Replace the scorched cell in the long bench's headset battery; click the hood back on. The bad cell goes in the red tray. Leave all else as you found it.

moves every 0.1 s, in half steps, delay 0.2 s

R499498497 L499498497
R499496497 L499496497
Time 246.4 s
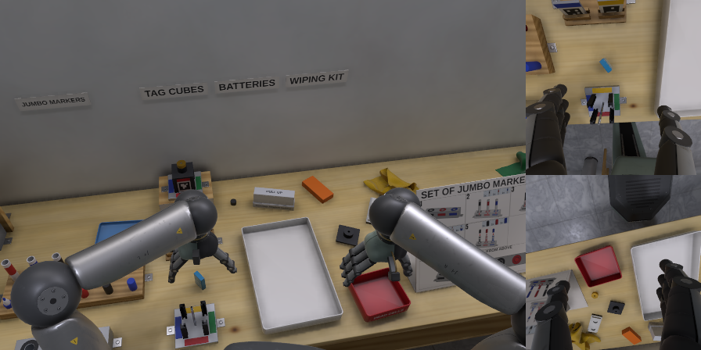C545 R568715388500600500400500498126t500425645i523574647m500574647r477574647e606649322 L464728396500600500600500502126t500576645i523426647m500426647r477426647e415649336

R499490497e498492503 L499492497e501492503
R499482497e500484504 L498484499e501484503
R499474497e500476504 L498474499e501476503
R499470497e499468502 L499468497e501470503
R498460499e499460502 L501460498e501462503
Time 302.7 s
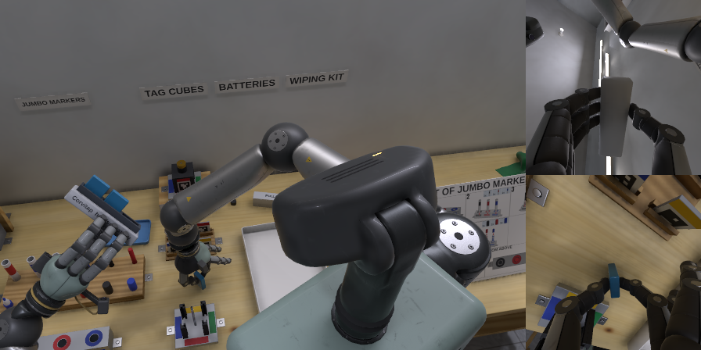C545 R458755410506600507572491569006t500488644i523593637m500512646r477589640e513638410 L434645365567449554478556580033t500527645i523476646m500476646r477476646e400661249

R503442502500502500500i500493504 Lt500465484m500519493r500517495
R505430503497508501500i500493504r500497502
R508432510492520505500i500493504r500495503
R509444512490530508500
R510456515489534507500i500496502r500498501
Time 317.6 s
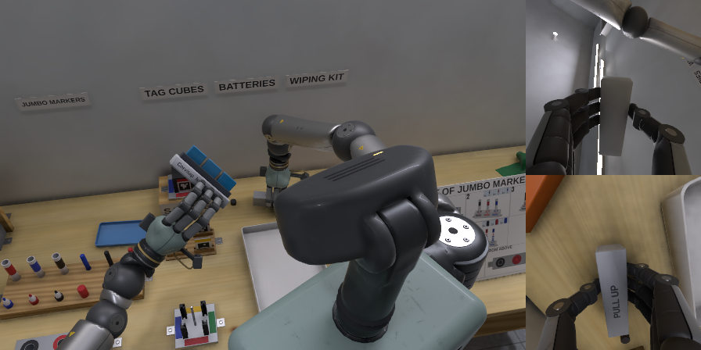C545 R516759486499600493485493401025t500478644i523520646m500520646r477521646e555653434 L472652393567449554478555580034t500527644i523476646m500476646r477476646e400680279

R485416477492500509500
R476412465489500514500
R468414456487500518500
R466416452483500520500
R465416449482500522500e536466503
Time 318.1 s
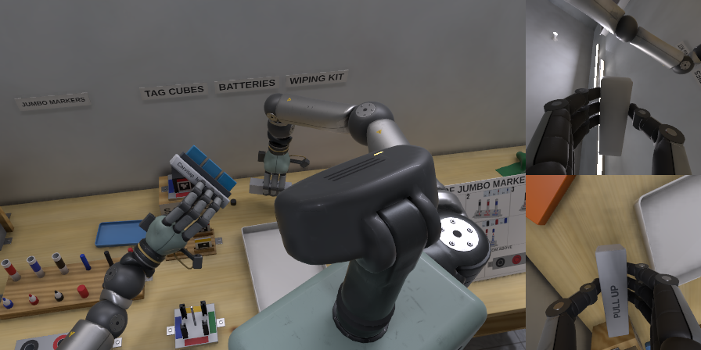C545 R511739480491599488485487402025t500478644i523520646m500520646r477521646e566640436 L472652393567449554478555580034t500527644i523476646m500476646r477476646e400680279

R464416446484500523500
R467418446485500521500
R468416444482500522500
R471418443483500520500
R473418444485500521500
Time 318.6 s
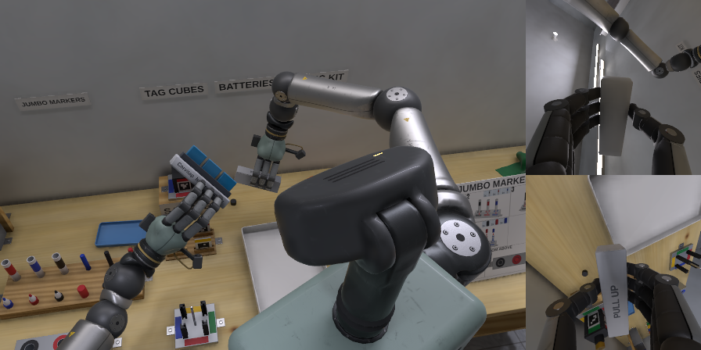C545 R501717467471592474490470405025t500478644i523520646m500520646r477521646e577633436 L472652393567449554478555580034t500527644i523476646m500476646r477476646e400680279

R476418442485498521500
R479416441485498521500
R481418442486498520500
R482418440484496519500
R487418439485496517500
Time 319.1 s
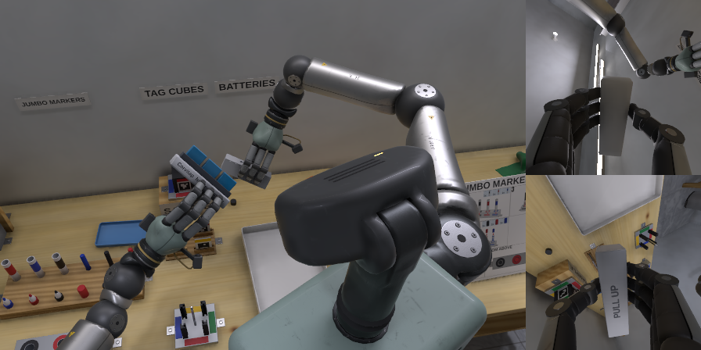C545 R493694451454580462497456410025t500478644i523520646m500520646r477521646e588632435 L472652393567449554478555580034t500527644i523476646m500476646r477476646e400680279

R490416438487496518500
R492416439487496518500e526498495
R493416440487496518500e525496494
R498416441488494516500
R501416440488494516500
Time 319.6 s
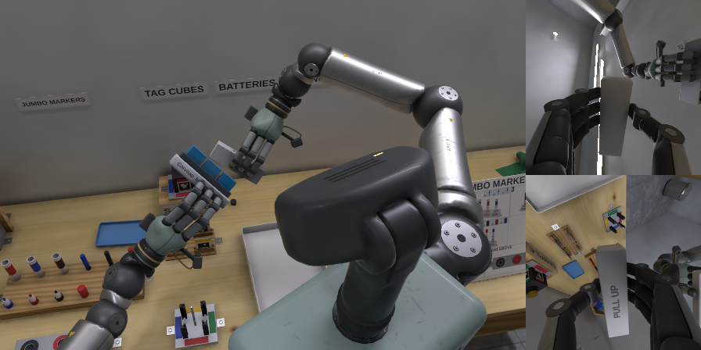C545 R489672436443567451508446416025t500478644i523520646m500520646r477521646e597631433 L472652393567449554478555580034t500527644i523476646m500476646r477476646e400680279

R502414441488494516500t500533483i500480492m500480492r500480492
R503416439488494516500
R504422442491494515500
R502428445492494514500
R495450450494494510500
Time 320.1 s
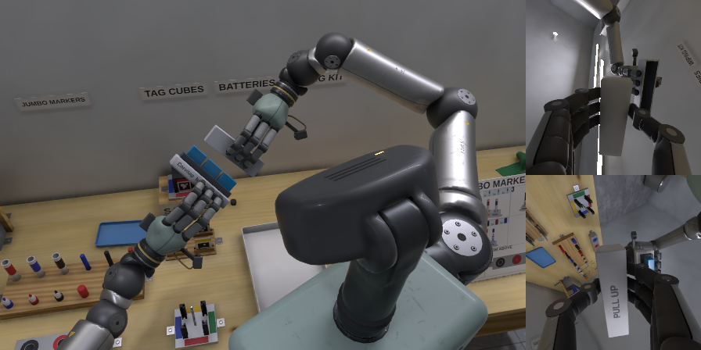C545 R488649420437552442521440423025t500478644i523520646m500520646r477520646e603633431 L472652393567449554478555580034t500527644i523476646m500476646r477476646e400680279

R487472455495496509500
R481494465
R482506475
R488506486
R497502494
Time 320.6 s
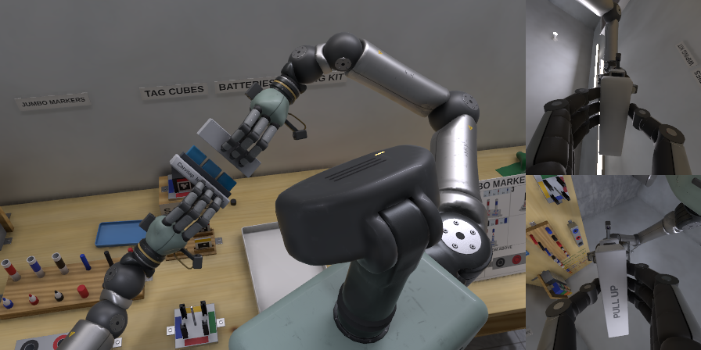C545 R485640409436545438528439426025t500478644i523520646m500520646r477520646e602635432 L472652393567449554478555580034t500527644i523476646m500476646r477476646e400680279

hold
hold
hold
hold
hold
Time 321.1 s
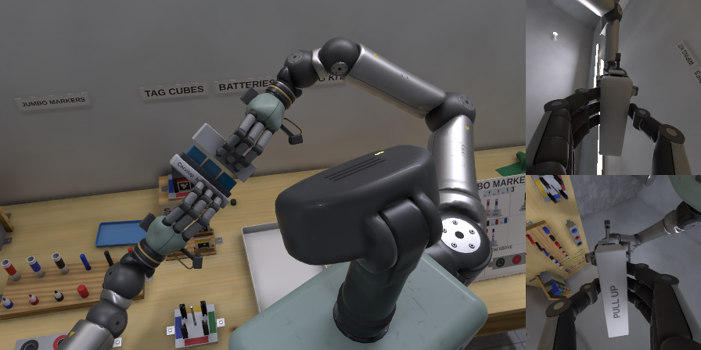C545 R484641408436545438528439426025t500478644i523520646m500520646r477520646e601635432 L472652393567449554478555580034t500527644i523476646m500476646r477476646e400680279

hold
R501500498
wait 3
R494502490504502498500e493490500
R487504483509506493500e487482502
R483506478511508493500
R483506478511506493500
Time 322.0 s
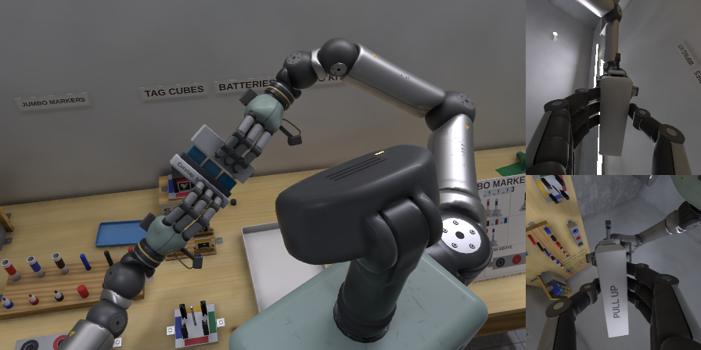C545 R482642407436548441525440424025t500478644i523520646m500520646r477520646e600633432 L472652393567449554478555580034t500527644i523476646m500476646r477476646e400680279

R485506482
R489506487501502498500
R493504491
R499502495
R502504497
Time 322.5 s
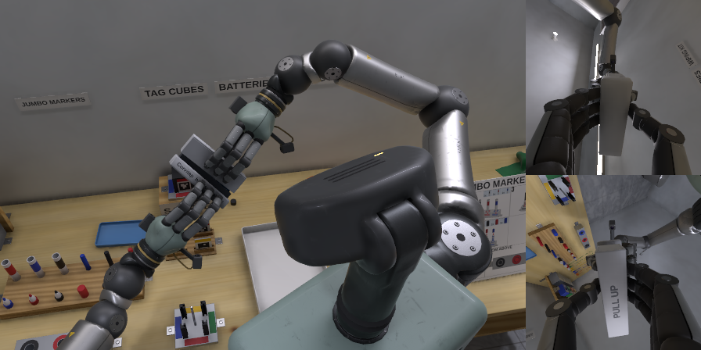C545 R478643403436553445521443421025t500478644i523520646m500520646r477520646e597632433 L472652393567449554478555580034t500527644i523476646m500476646r477476646e400680279

R503508499
R503508499
R503506499
R500506496495496504500
R495506492491494507500
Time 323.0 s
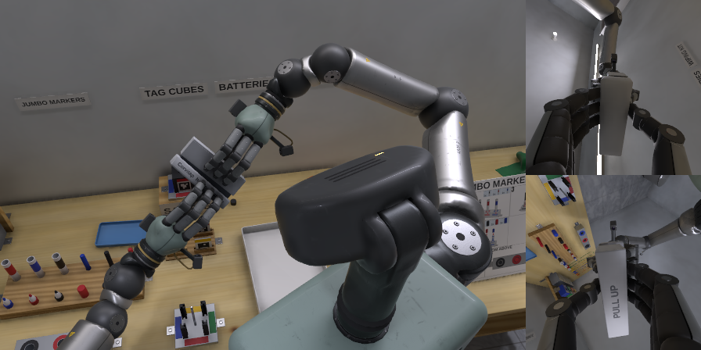C545 R478645403435553445521443421025t500478644i523520646m500520646r477520646e597633433 L472652393567449554478555580034t500527644i523476646m500476646r477476646e400680279

R491506492489494507500
R491504492490494506500
R494502494495496504500
hold
hold
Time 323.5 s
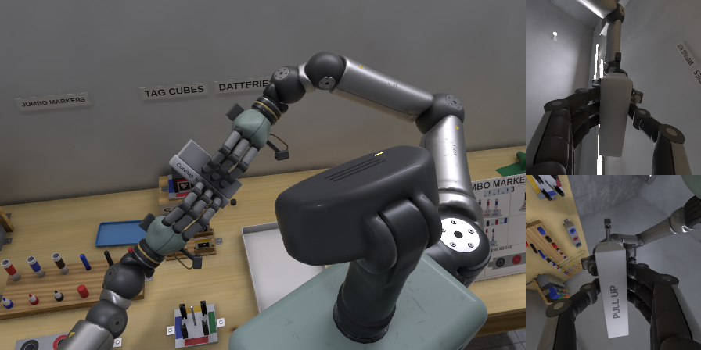C545 R476646402436545438528438427025t500478644i523520646m500520646r477520646e597637434 L472652393567449554478555580034t500527644i523476646m500476646r477476646e400680279

hold
R494504490
R488508486
R485512482
R485512482
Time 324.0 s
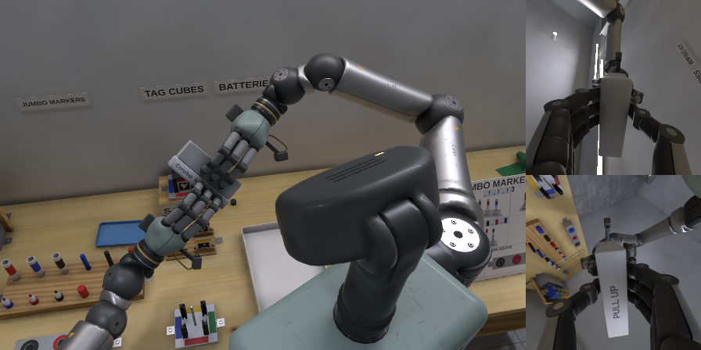C545 R476647401435545438528438426025t500478644i523520646m500520646r477520646e596638434 L471653392567449554477555580033t500527644i523476646m500476646r477476646e400680278

R487510483t500534482i500481493m500481493r500481493 Lt500465483i500519494r500519494
R489510484
hold
hold
hold
R499502490
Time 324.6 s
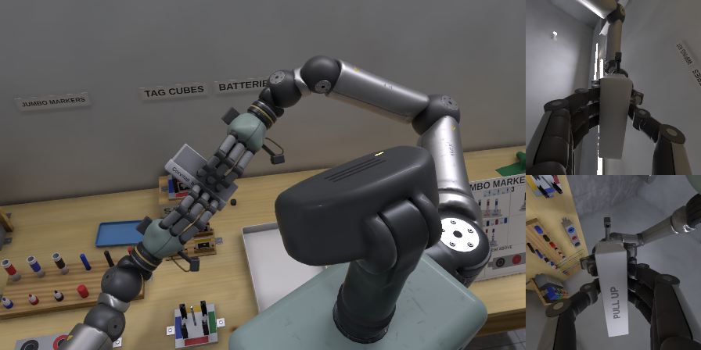C545 R474647401436545438528438426025t500478644i523520646m500520646r477521646e595638434 L471653392567449554477555580033t500527644i523476646m500476646r477476646e400680277

R505498496
R509494501
R511492504
R510492503
R507494504
hold
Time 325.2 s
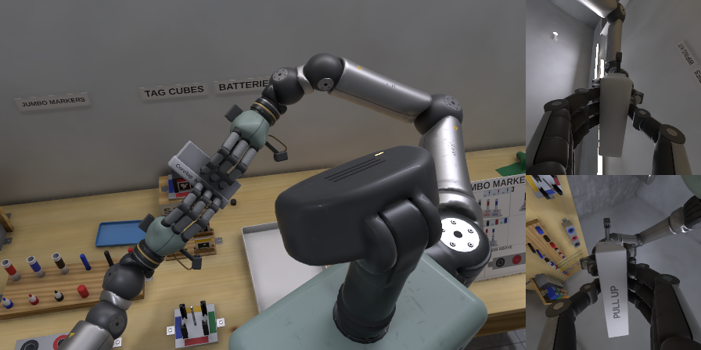C545 R477646402436545438528438427025t500478644i523520646m500521646r477521646e597637434 L472652393567448554478555581033t500527644i523476646m500476646r477476646e400680279

R504496500
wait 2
R501498498 Lt500473489i500515495m500515495r500515495
R499500497 Lt500490498i500505499m500505499r500505499
L502498497t500501500i500499500m500499500r500499500
hold
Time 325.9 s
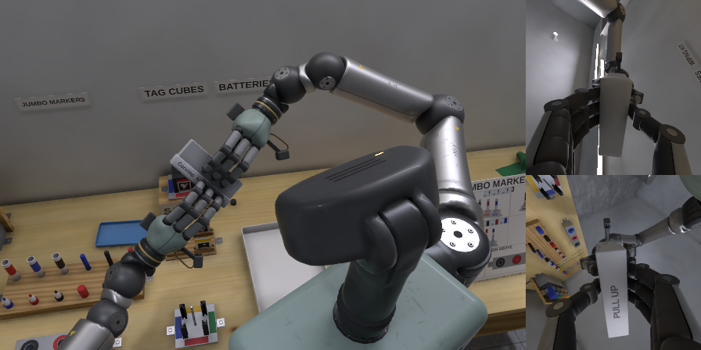C545 R477646402436544438528438427025t500478644i523521646m500521646r477521646e597638434 L472652393567449554478555581034t500527644i523476646m500476646r477476646e400680279

R501498498500500500500 Li500499500m500499500r500499500
L501498498t500499500i500499500m500499500r500499500
Lt500501500i500497500m500497500r500497500
Lt500506500i500492500m500492500r500492500
Lt500512500i500489500m500489500r500489500
R504496498 L500500496t500516500i500488500m500488500r500488500
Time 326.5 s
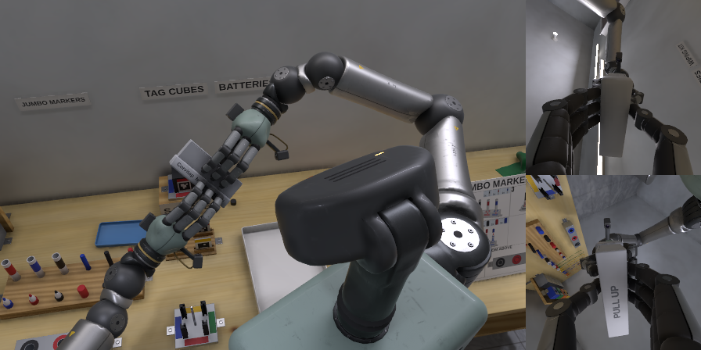C545 R477646402436544438528438427025t500478644i523521646m500521646r477521646e596638434 L472652393567449554478555580041t500531644i523473647m500473647r477473647e400680279

R513488505 L489510487t500511500i500490500m500490500r500490500
R524484519 L475520476t500504500i500494500
R530492536502502497500 L469522470
R530508551507504492500 L474520473
R522532564510504487500 L484512484
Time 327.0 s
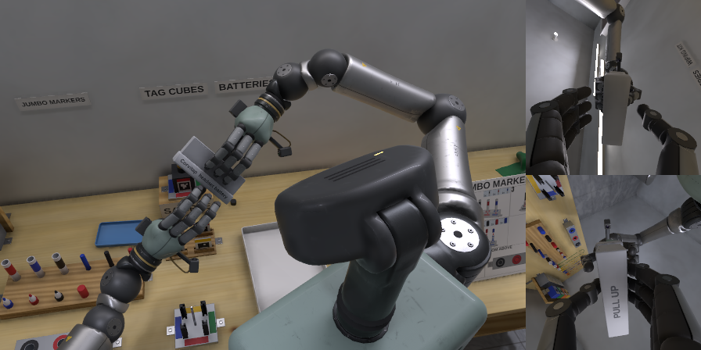C545 R480645405436545438528438427025t500478644i523521646m500521646r477521646e599636433 L469655389567449554478555580068t500544645i523459647m500459647r477459647e400679274

R514556571512504484500e487474502
R508568572515506483500
R509568568516506481500 L501500498
R511570567516506481500
R513568568516506481500
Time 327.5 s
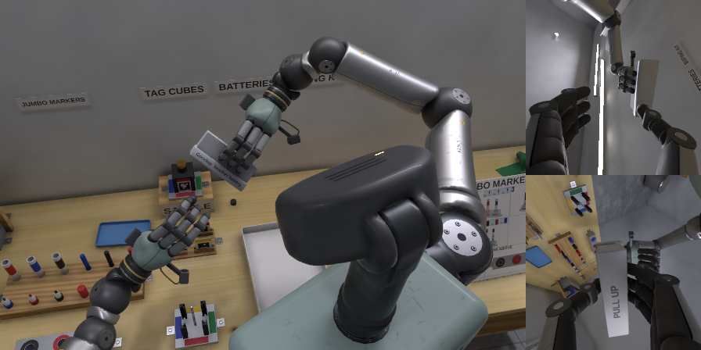C545 R485658424440559446517443420025t500478644i523521646m500521646r477521646e597631433 L466657387567449554478555580068t500544645i523458647m500458647r477458647e400678271

R515568569517506480500
R518566568515504479500e461472503
R522570569515504479500e461468500
R523568567517504480500e461474500
R526568562517504480500e461478500
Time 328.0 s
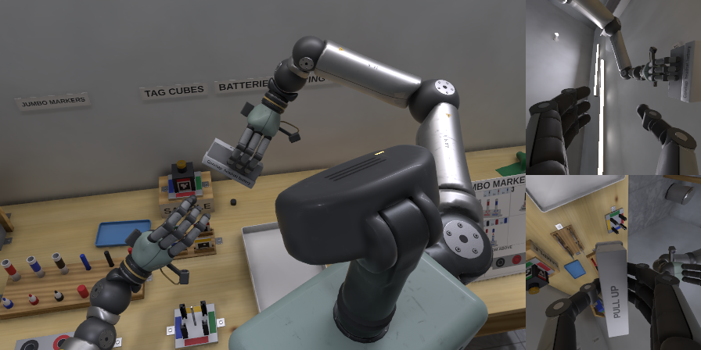C545 R489678443451576457503452412025t500478644i523521646m500521646r477521646e588625434 L466657387567449554478555580068t500544645i523458647m500458647r477458647e400678271

R530570564517504480500e458482501
R532570561516502481500
R533574559514502480500
R533576554515502479500
R535578551515502479500
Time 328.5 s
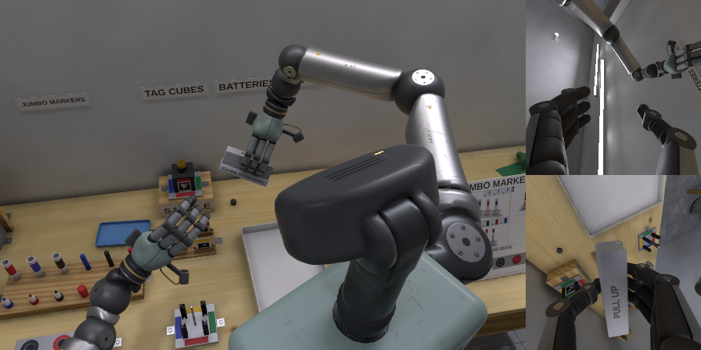C545 R498698461466589470493466406025t500478644i523521646m500521646r477521646e579623434 L466657387567449554478555581068t500544645i523458647m500458647r477458647e400678271

R537580547514502480500
R536580545514502480500
R536580545514502480500
R536582542513500482500
R533586538513500482500
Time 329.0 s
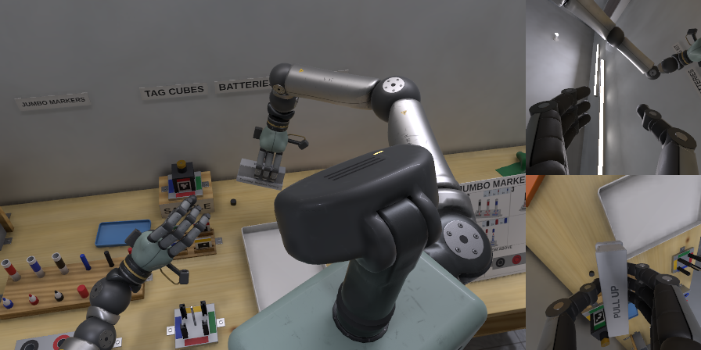C545 R508720475484597482486480403025t500478644i523521646m500521646r477521646e568630435 L466657387567449554478555580068t500544645i523458647m500458647r477458647e400678271

R530586532512500484500
R522584522509502489500
R514576511506502494500
R509566505
R503554499
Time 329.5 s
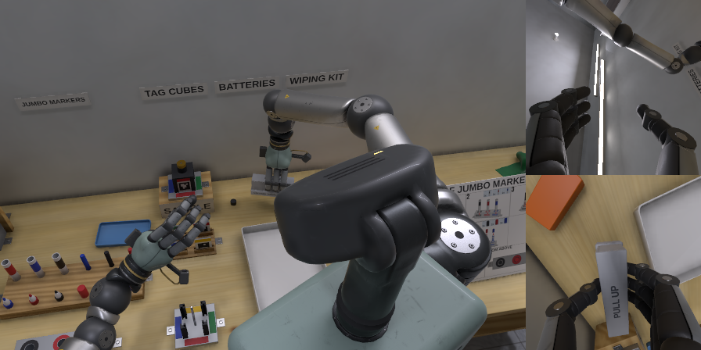C545 R516744485498600491484490402025t500478644i523521646m500521646r477521646e558643435 L466657387567449554478555580068t500544645i523458647m500458647r477458647e400678271

R499536497
R499524497e482532494
R502510497
hold
hold
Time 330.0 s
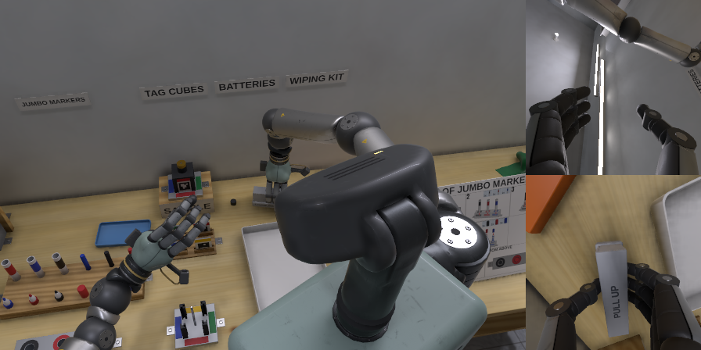C545 R516756485499600492484492402025t500478644i523521646m500521646r477521646e555651434 L466657387567449554478555580068t500544645i523458647m500458647r477458647e400678271

hold
Rt500518493i500489497m500490497r500490497
Rt500499500i500499500m500499500r500499500
Ri500501500m500501500r500501500
hold
Rt500501500i500501500m500501500r500501500
Rt500500499i500501500m500501500r500501500
Rt500496500i500505500m500505500r500505500
Rt500490500i500510500m500510500r500510500
Rt500487501i500511500m500511500r500511500
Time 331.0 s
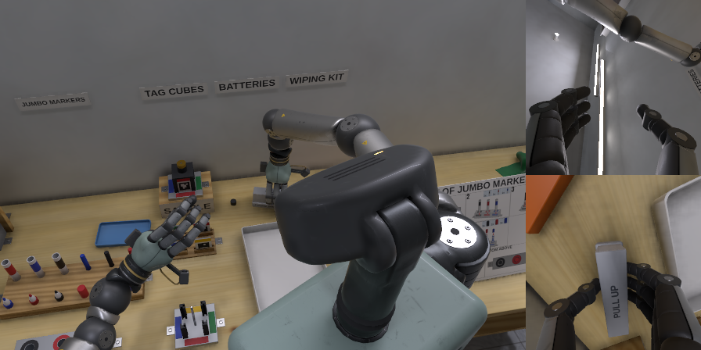C545 R516756485498600492484492402030t500475644i523523647m500523647r477523647e555651434 L466657387567449554478555581068t500544645i523458647m500458647r477458647e400678271

R502494497i500509500m500509500r500509500
R502482497t500494500
R502466497
R505452496t500499500
R508440495
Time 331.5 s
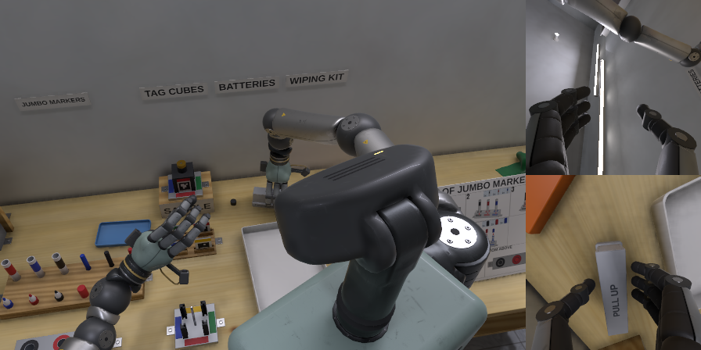C545 R516754485498600492484492402054t500463645i523535647m500535647r477535647e557648434 L466657387567449554478555581068t500544645i523458647m500458647r477458647e400678271

R518428492
R529422487500498500500
R538420483
R539426481
R527452486
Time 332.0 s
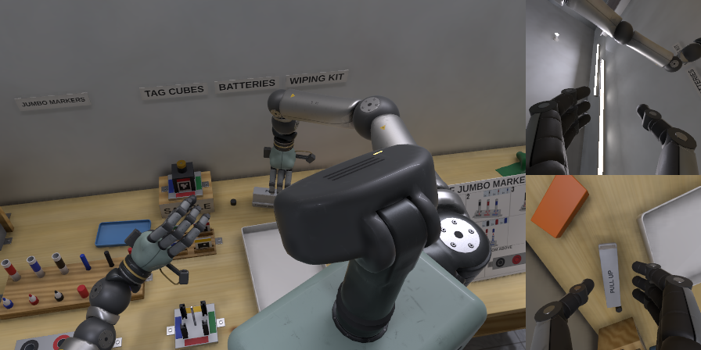C545 R521736483498600492484492402056t500462645i523535647m500536647r477536647e569636436 L466657387567449554478555581068t500544645i523458647m500458647r477458647e400678271

R511482493
hold
hold
hold
hold
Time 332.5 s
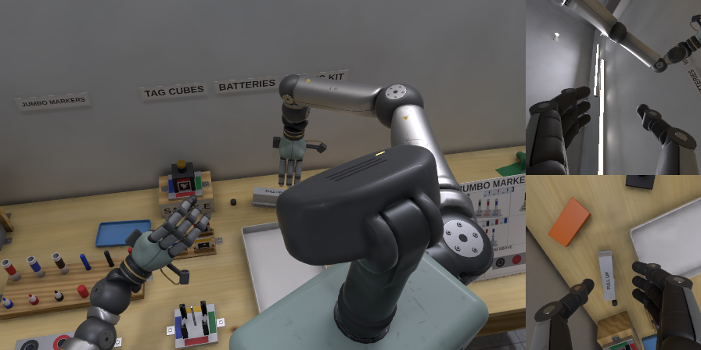C545 R525728481498600492484491402056t500462645i523535647m500536647r477536647e574632436 L466657387567449554478555580068t500544645i523458647m500458647r477458647e400678271

hold
hold
hold
hold
hold
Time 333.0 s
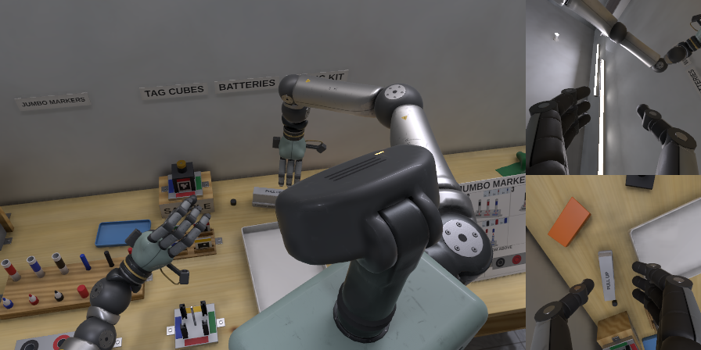C545 R525728481498600491484491402056t500462645i523535647m500536647r477536647e574632436 L466657387567449554478555581068t500544645i523458647m500458647r477458647e400678271

hold
hold
hold
hold
hold
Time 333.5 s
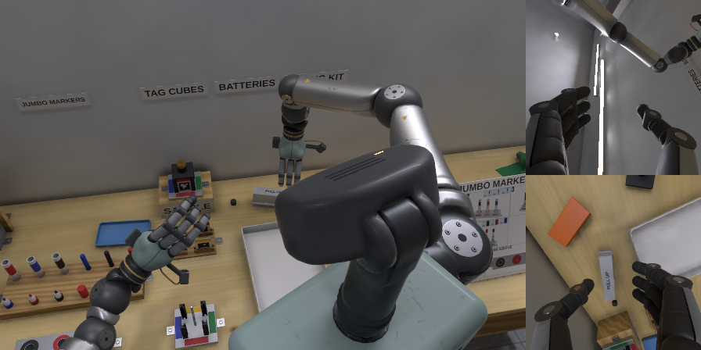C545 R525728481498600491484491402056t500462645i523535647m500536647r477536647e574632436 L466657387567449554478555581068t500544645i523458647m500458647r477458647e400678271

done
